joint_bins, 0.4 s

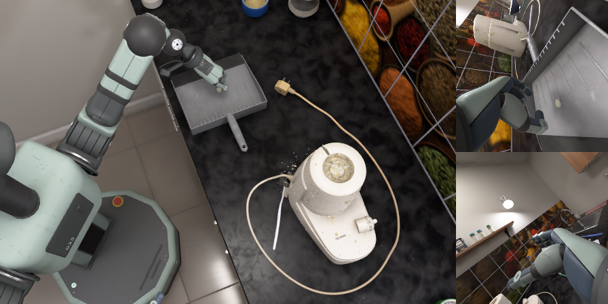R joints 147 58 48 142 -8 51 19, 462 -77 386, 44 88 17, 87 -46 17, 81, tips 13 -10 103, 18 89 104, 3 90 105, -11 90 102. L joints 155 36 -91 118 -71 -4 -94, 254 562 64, 17 34 -92, -95 31 -6, 23, tips 14 -14 91, 14 -63 92, 5 -36 61, -8 -34 54. Torso joints 653. Camera 563 -19 1251, -15 30 -94, 92 40 -2

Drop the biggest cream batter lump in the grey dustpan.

128 128 128 128 128 128 128 255 128 128 128 128 128 128 128 128 128 128 128 128 138 95 107 137 117 104 145 100 128 129 128 128 126 128 128 128 129 128 128 129 128
